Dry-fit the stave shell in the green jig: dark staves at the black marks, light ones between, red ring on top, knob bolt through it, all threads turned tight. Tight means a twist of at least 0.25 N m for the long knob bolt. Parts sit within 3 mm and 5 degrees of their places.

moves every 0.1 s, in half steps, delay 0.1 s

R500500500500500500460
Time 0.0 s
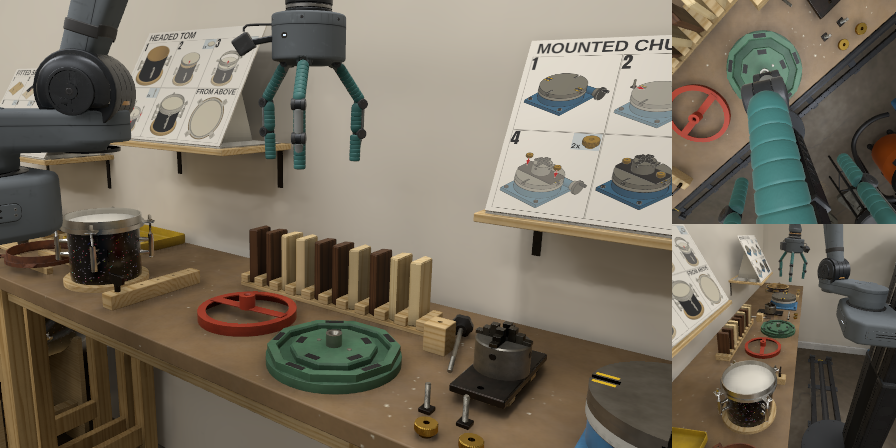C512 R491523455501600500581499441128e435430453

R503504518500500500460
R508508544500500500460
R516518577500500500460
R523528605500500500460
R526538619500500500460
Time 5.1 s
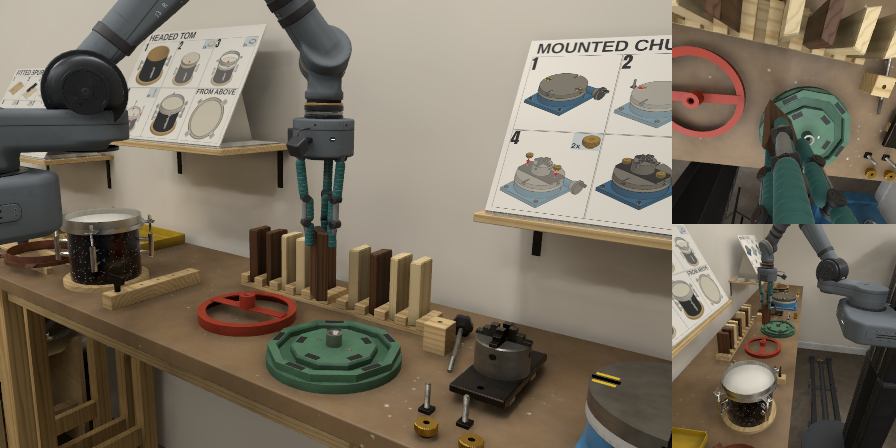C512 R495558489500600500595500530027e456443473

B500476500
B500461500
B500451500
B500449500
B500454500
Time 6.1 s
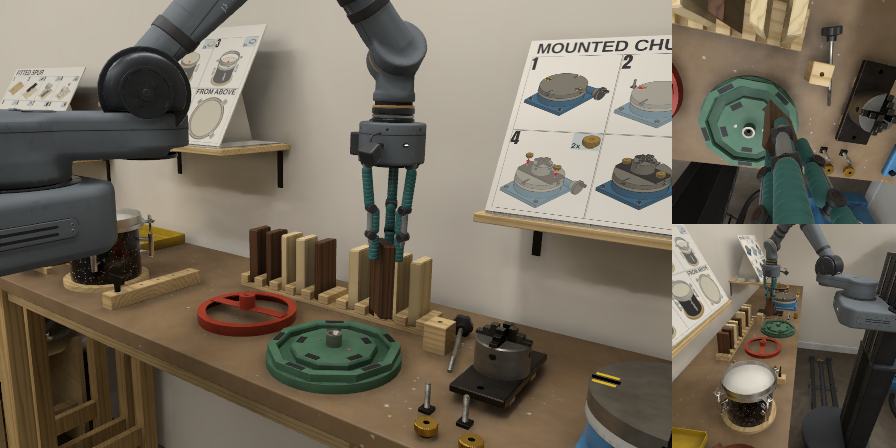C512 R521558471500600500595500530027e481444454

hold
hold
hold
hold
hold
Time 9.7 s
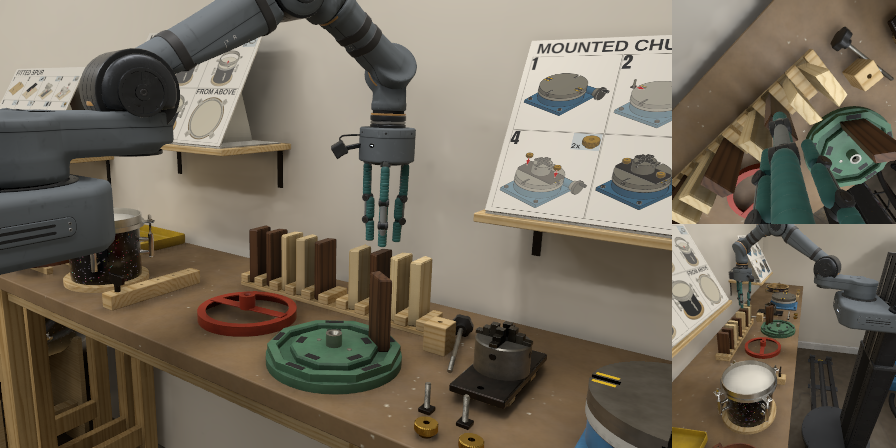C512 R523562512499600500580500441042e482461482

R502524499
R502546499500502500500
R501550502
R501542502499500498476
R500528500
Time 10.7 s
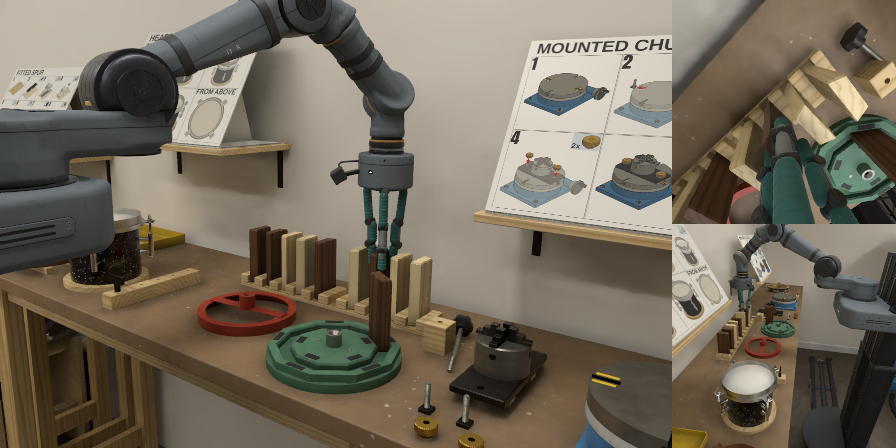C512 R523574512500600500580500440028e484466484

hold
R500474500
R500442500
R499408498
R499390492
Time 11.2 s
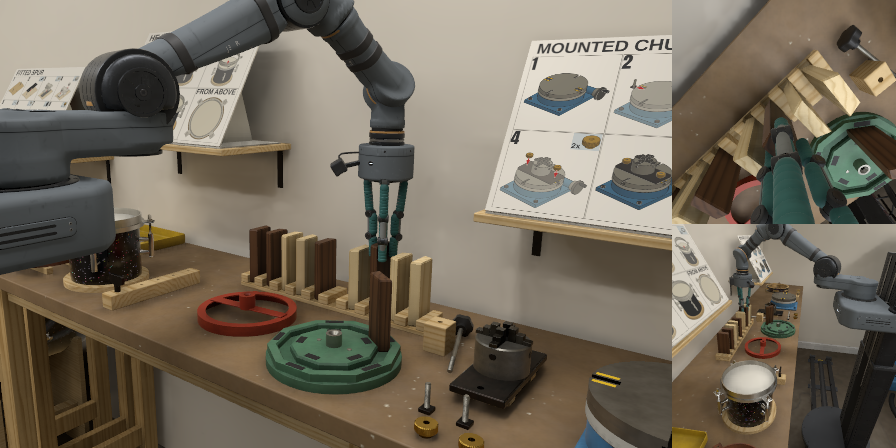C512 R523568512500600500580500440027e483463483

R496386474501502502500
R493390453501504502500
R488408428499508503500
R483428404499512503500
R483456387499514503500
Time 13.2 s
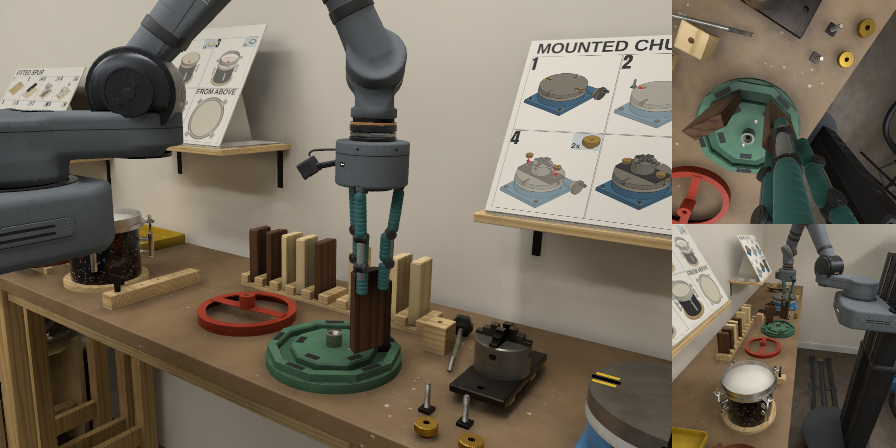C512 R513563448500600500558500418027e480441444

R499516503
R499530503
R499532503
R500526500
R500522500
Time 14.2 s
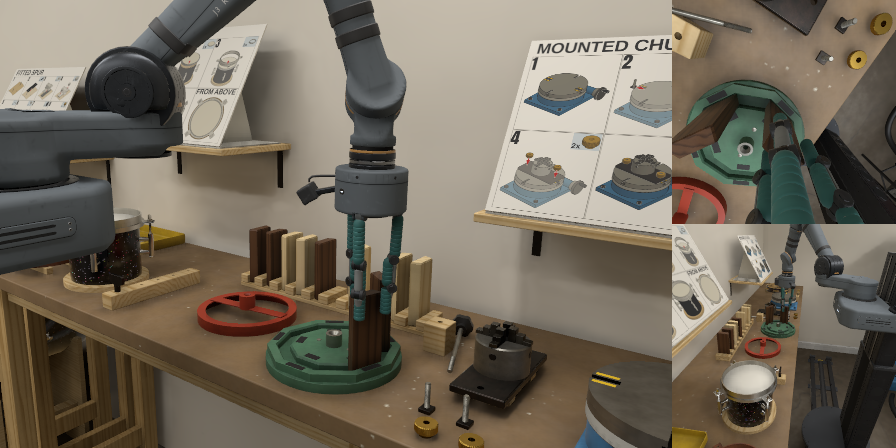C512 R513572448500600500558500419042e486447445

hold
hold
hold
R500476500
R500452504
R496440519
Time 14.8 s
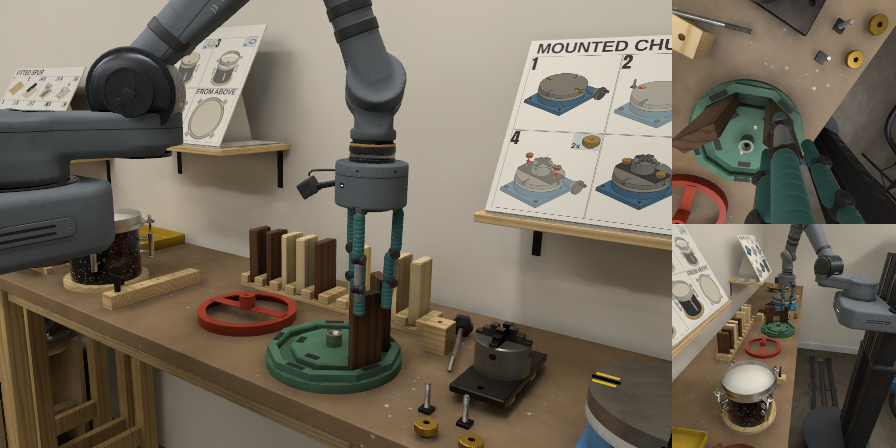C512 R513569448500600500558500419042e484445445

R491444540500498500500
R487464573498494501500
R480486600498490501500
R479496613500488500500
R478498617501488502500
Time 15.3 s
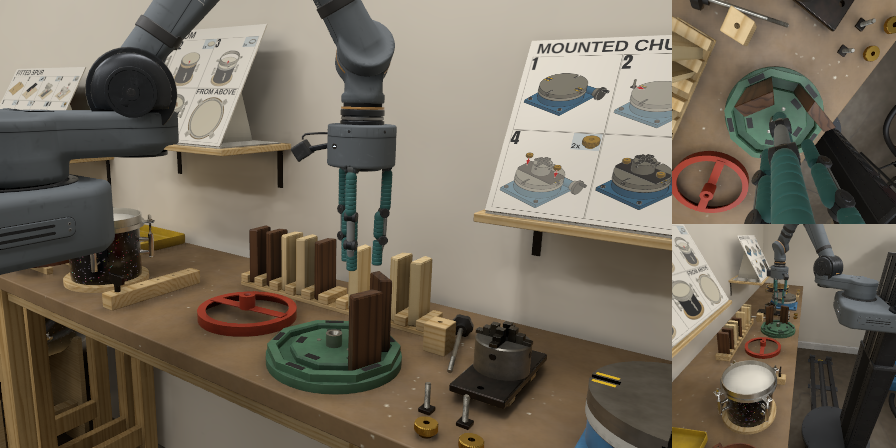C512 R509559466500600499563499422042e474440454

R478498617501486502500
R477500615502484499500
R478502617502484499500
R478504617502486499500
R477506615502486499500
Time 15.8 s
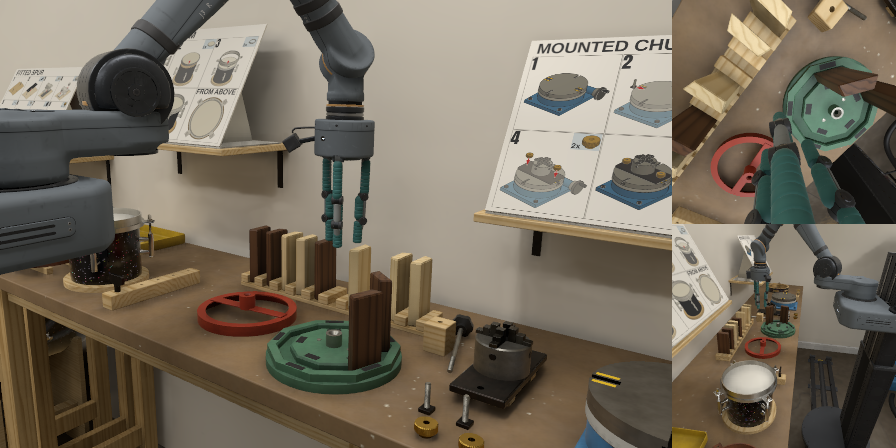C512 R503559499500600499573500431042e469444473

R479508613502486499500
R482512605502488499500
R484514594502490499500
R487512573502494499500
R491508550504496499500
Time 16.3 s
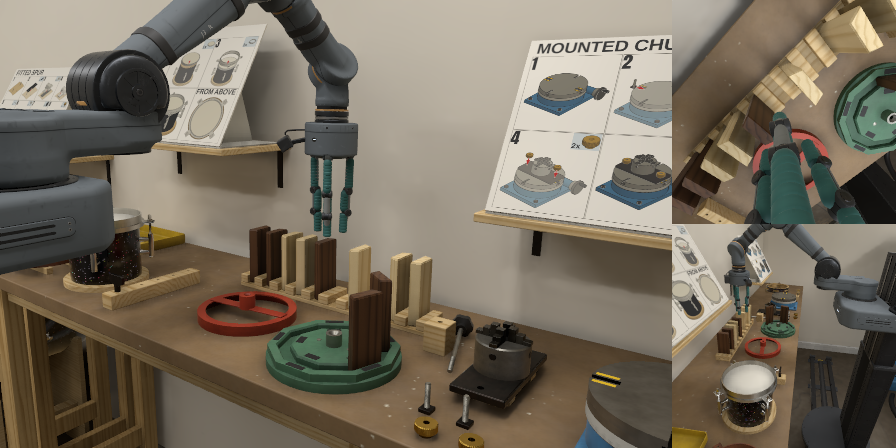C512 R497561527500600499580499440042e466453491

R497504525
hold
hold
hold
R500522500500500500500
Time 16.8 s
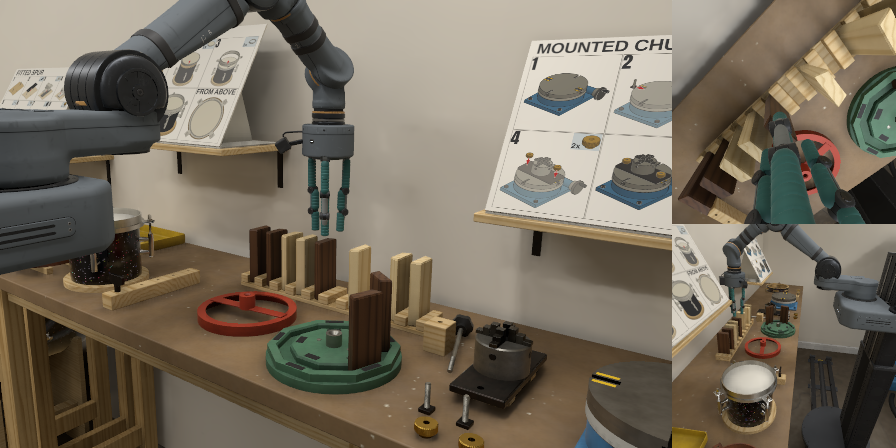C512 R496562532500600500580500441042e465456494

R500544500
R500550500
R500542500500500500477
R500526500
R500512500
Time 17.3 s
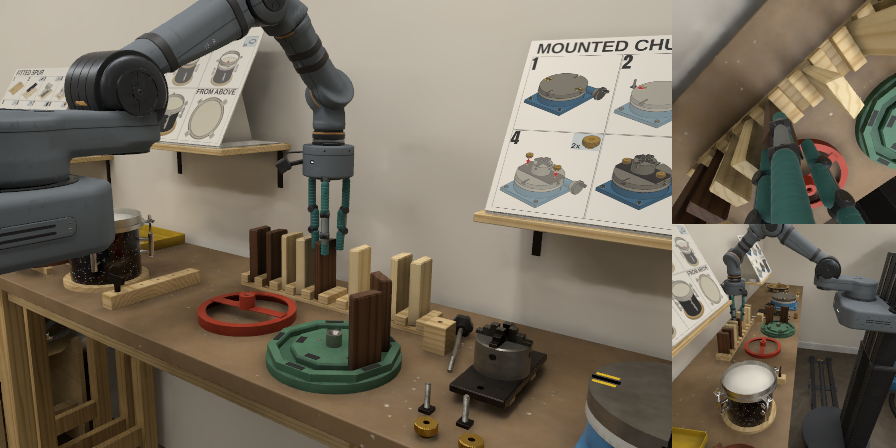C512 R497573532500600499580500441040e467461497

hold
hold
hold
hold
hold
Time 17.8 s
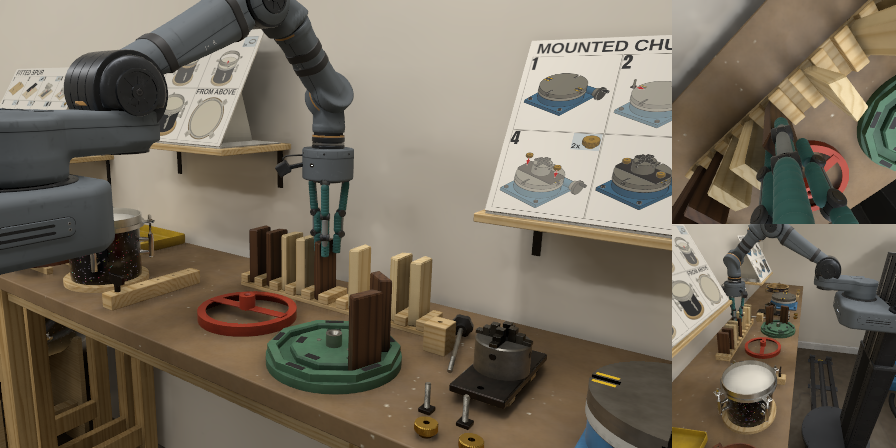C512 R496573532500600500580500441028e467462497

R500476500
R500448500
R500434494
R502436482500494500500
R503452458501464502500
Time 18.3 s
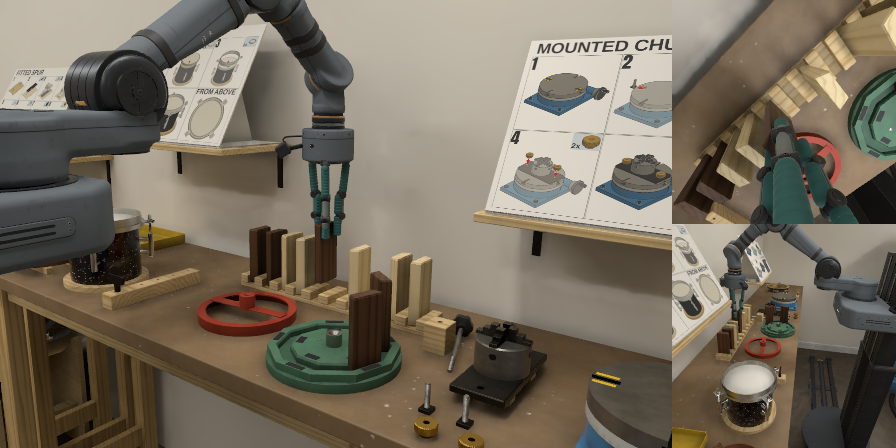C512 R497562531500600500581500441027e465457495

R506470438499430503500
R506482431499414503500
R505490434498408501500
R504496438498406501500
R506500442498406501500
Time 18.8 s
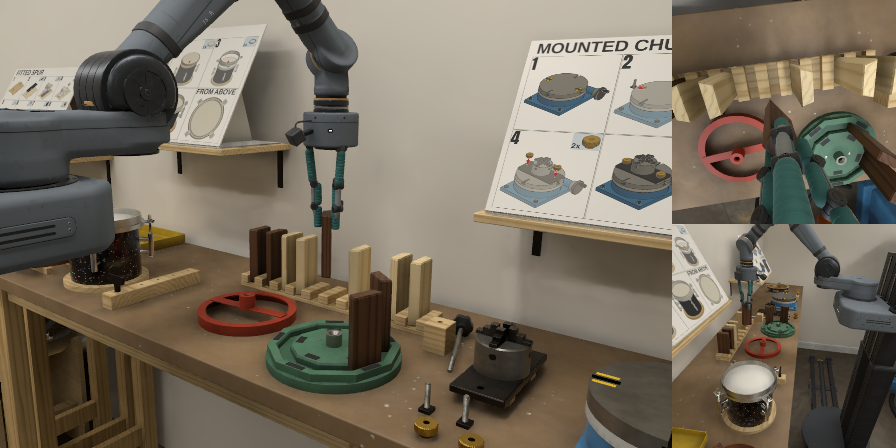C512 R498556513501600500599499517027e466445480

R507500444501408502500
R506502442501408502500
R503504441498406501500
R505506440498406501500
R506510438500408500500
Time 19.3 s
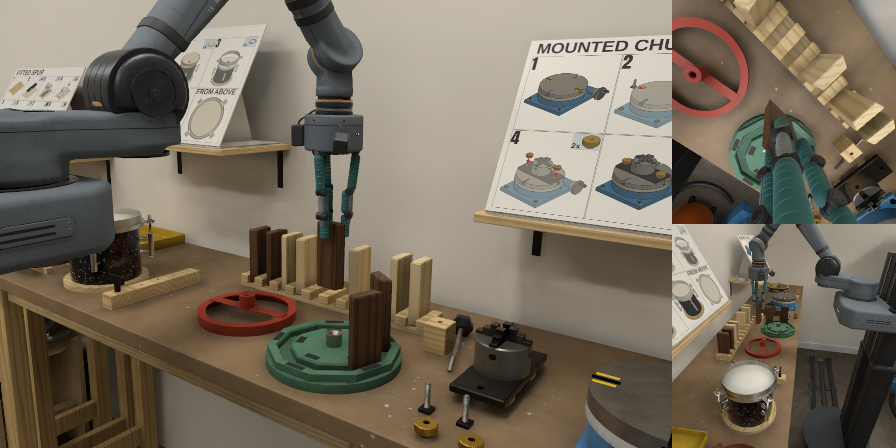C512 R500557499501600500556500583027e468442471

R506518438501414502500
R505526451501438502500
R503530469498464501500
R499520487498484501500
hold
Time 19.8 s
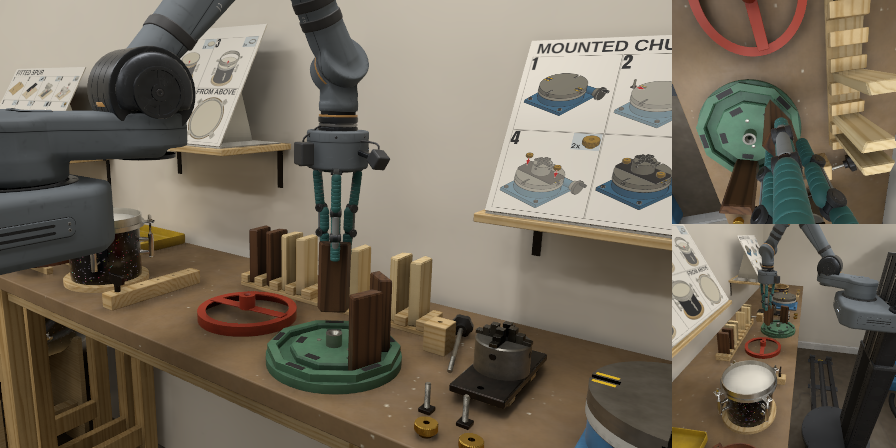C512 R501563486500600500502500600027e473442463

hold
hold
R502514499501500497500
R504530500
R504532499501500497500
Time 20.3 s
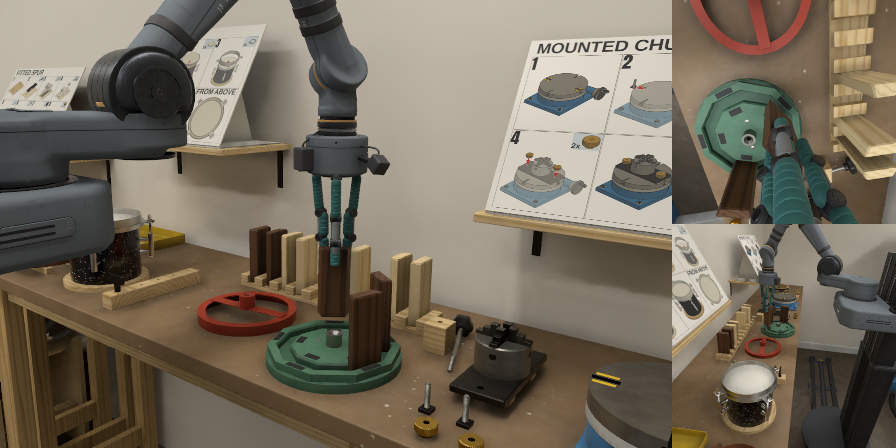C512 R501565486501600500501500600027e474443464

R502526499
R499522498
R500520500500500500514
R500512500
hold
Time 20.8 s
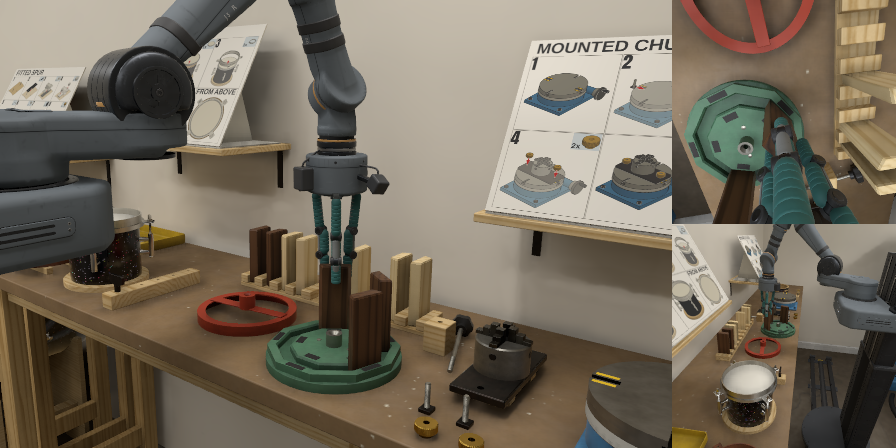C512 R502572486501600500501500600030e478447467

hold
hold
hold
hold
hold
R500476500
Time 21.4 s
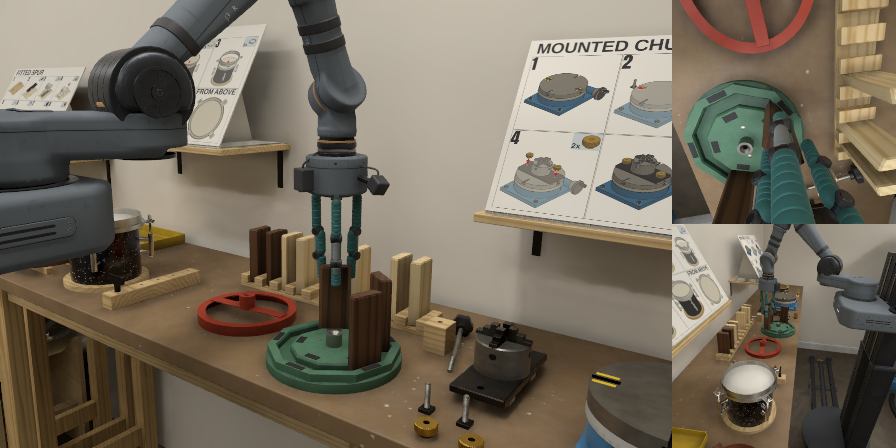C512 R501572486502600500501500600042e478447467

R500450504
R490440519500508500500
R480444538500520500500
R470464567498546501500
R459486590498572501500
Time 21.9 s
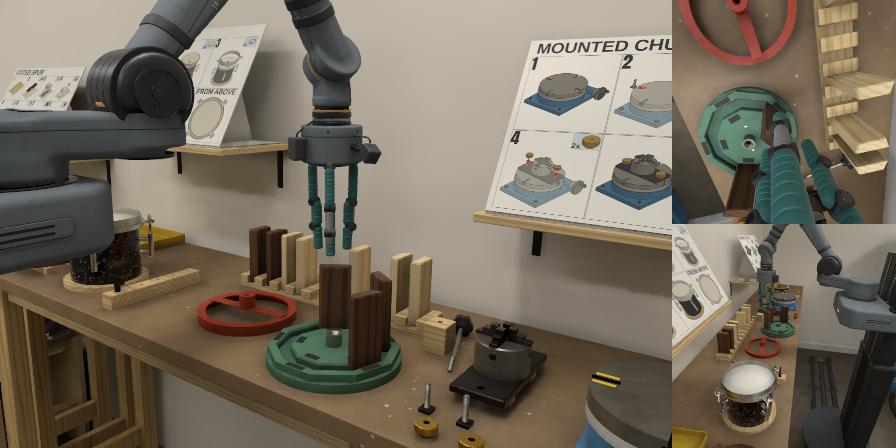C512 R499559491502600501512499599042e471441465

R454498594498586501500
R457498589500590500500e462512568
R461498583500592500500
R461500579500590500500
R463504578502590499500
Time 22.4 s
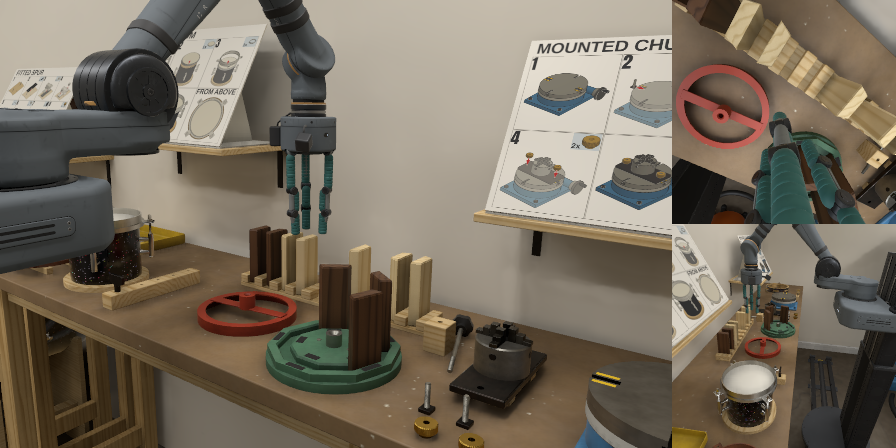C512 R487558516500600499582500558042e461443482

R464504580501592497500
R460504581500592500500
R459506584502590499500
R462510585501584497500
R463512583501576497500
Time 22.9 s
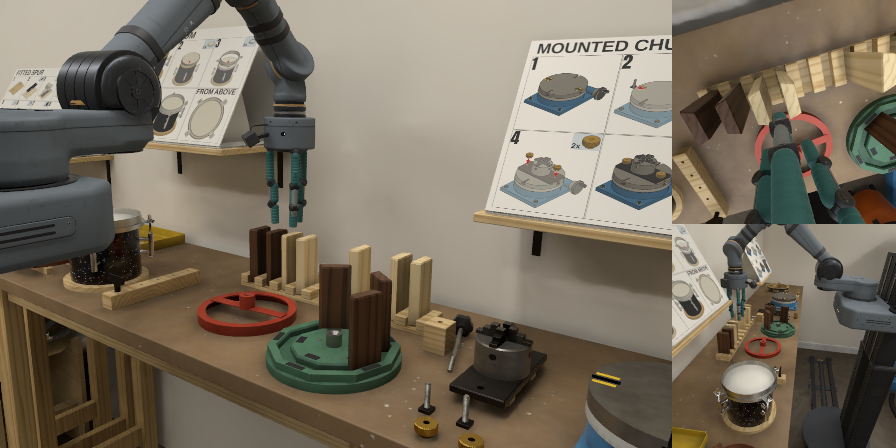C512 R476560538500600499597500476042e453450497

R468512568502558499500
R477510547502536499500
R490506523502518499500
hold
hold
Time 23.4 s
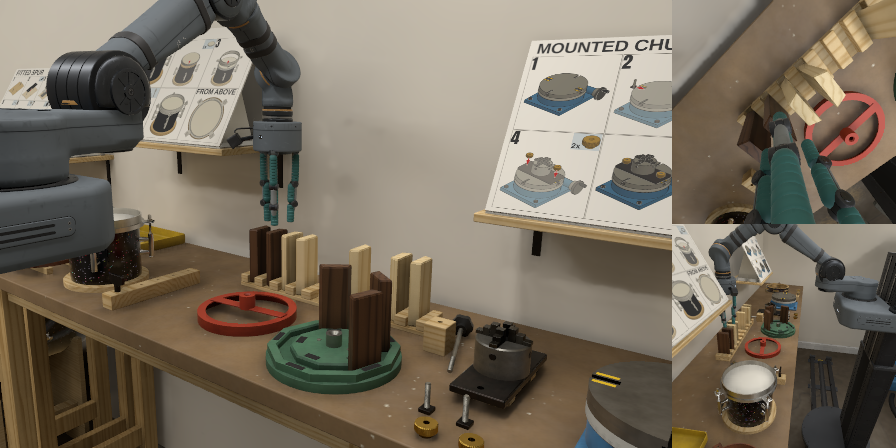C512 R470562551500600499580499440042e447458507

hold
R500522500
R498544501502500499500
R498550501
R500542500502500499476
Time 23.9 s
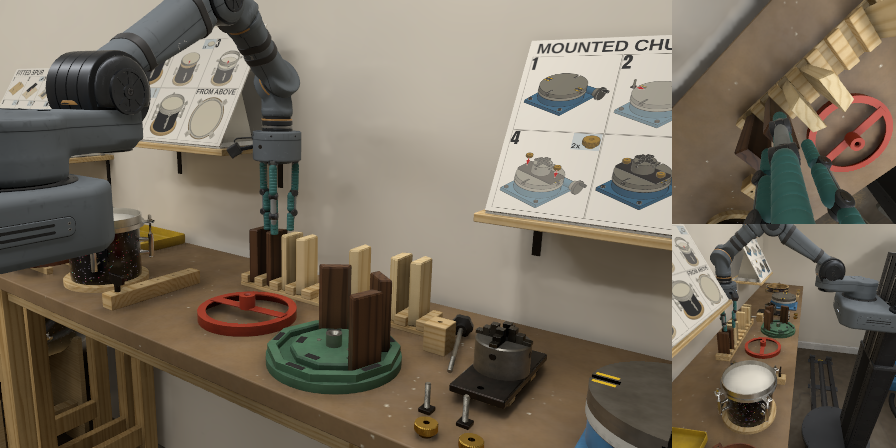C512 R470568551500600500580500441042e448460508

R500528500
R500512500
hold
hold
hold
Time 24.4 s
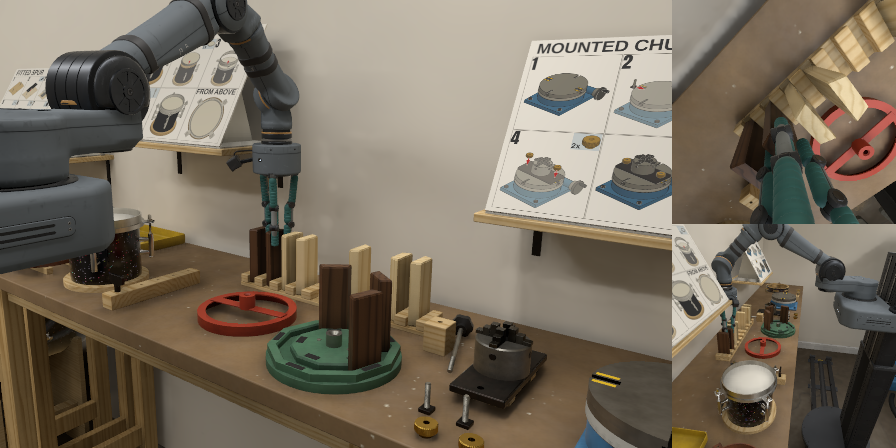C512 R470573552500600500580500441028e449463510

hold
hold
R500476500
R499452498
R495446493
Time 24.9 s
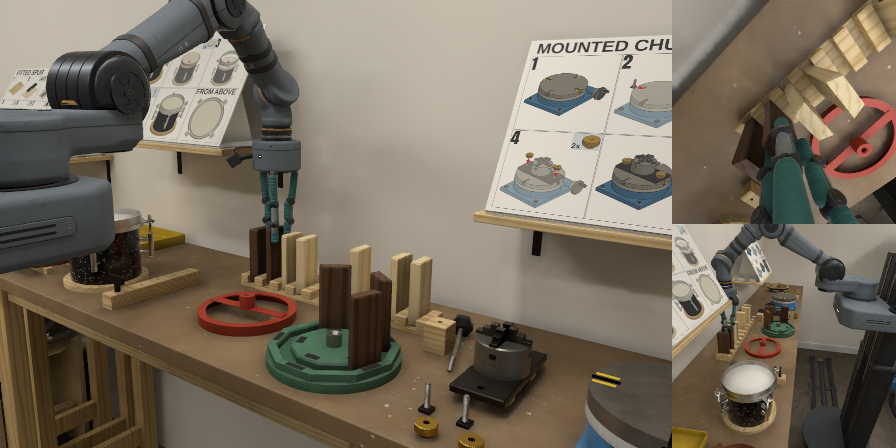C512 R470570552500600501580500441027e448462509

R488452481498500501500
R479456455498504501500
R474460426498512501500
R488468400498528501500
R505480385498542501500
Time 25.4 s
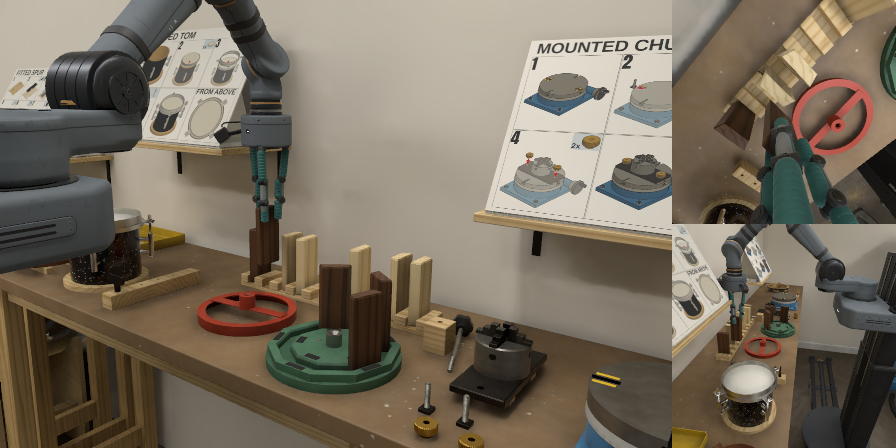C512 R465558539501600501576500435027e444449500

R522492378499552503500
R533498378497558503500
R536500380496562501500
R533500378496564501500
R533500378498566501500
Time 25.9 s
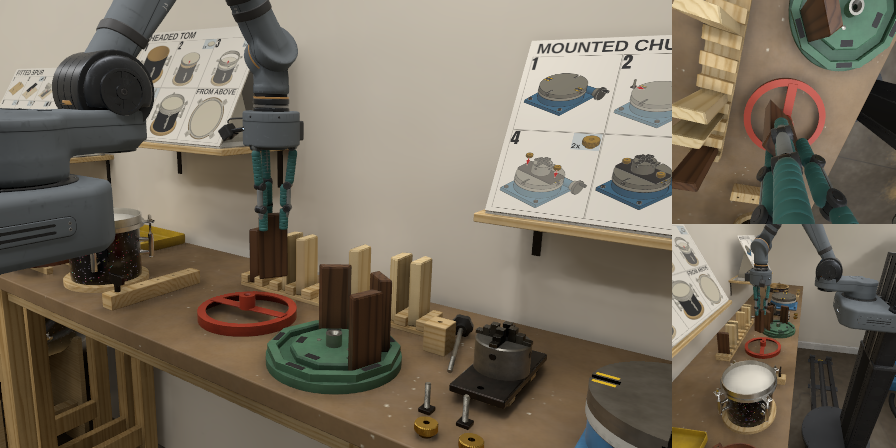C512 R472556506500600501533501406027e446437481

R536500380497566499500
R536500380497566499500
R534502380498562501500
R536504380498560501500e524498444
R534508382496556501500e522506451
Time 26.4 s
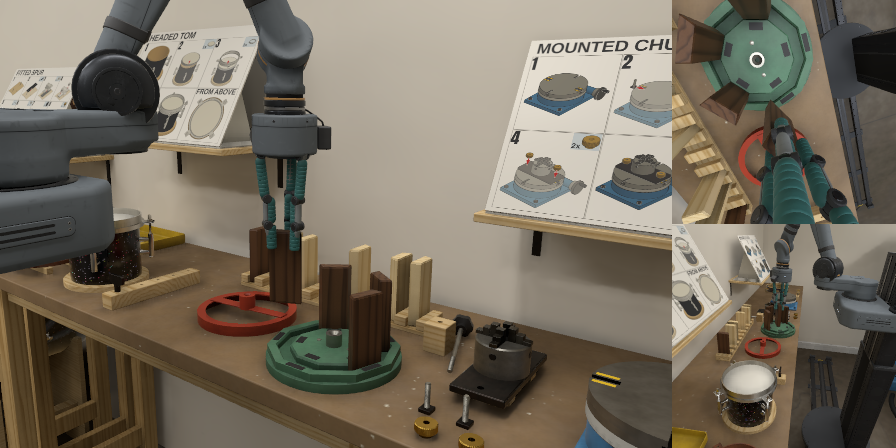C512 R482556473500600502473501404027e452433463

R531514394496546500500e525512458
R527522408496536500500e529516463
R520528435497524499500
R511528462497512499500
R506518483
